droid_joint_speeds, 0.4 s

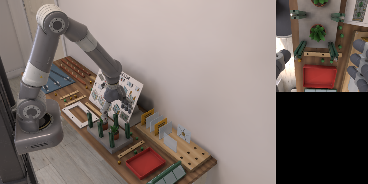R joints 0 18 16 130 -18 37 -10, 449 105 1032, 2 1 -100, 92 40 2, 119, tips 0 -75 176, 30 68 178, 0 68 178, -30 67 178. Torso joints 876. Camera 222 -1130 2026, 23 79 -57, 96 -29 -2

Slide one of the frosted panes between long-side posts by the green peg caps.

[0.14, 0.13, -0.04, -0.21, -0.01, 0.06, -0.22, 0.41, 0.000, 0.026, -0.002, 0.000, -0.037, 0.000, 0.000, -0.036, 0.000, 0.000, -0.037, 0.000, 0.000]
